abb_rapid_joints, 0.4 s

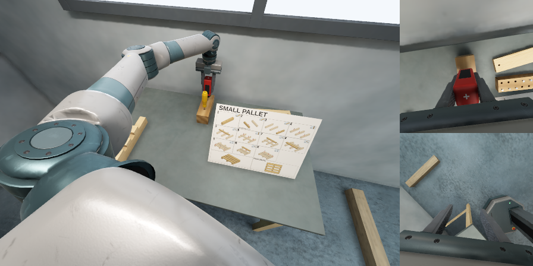R joints 110 90 -108 117 -89 91 -39, 424 -543 278, 0 0 -100, -91 40 0, 76. L joints 73 44 -75 60 78 -86 38, 727 453 154, 0 0 -100, 39 -92 0, 42. Torso joints 774. Base. Head 37 54. Camera 114 43 729, 47 36 -81, 61 -80 0
T_ROB_R: MoveAbsJ [109.5,89.8,-108.0,117.1,-89.4,91.0,-38.8], vmax, fine, tool0;
T_ROB_R: g_MoveTo 76.4;
T_ROB_L: MoveAbsJ [73.3,43.6,-75.2,60.2,78.1,-86.4,38.5], vmax, fine, tool0;
T_ROB_L: g_MoveTo 41.9;
Set_torso [773.6];
Set_base [0.0,0.0,0.0];
Set_head [37.2,53.8];

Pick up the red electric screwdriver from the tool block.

T_ROB_R: MoveAbsJ [109.5,89.9,-108.0,117.2,-89.5,91.0,-38.8], vmax, fine, tool0;
T_ROB_L: MoveAbsJ [76.5,44.7,-74.2,62.4,78.7,-90.9,39.5], vmax, fine, tool0;
T_ROB_L: g_MoveTo 31.9;
Set_base [-0.1,-0.1,0.0];
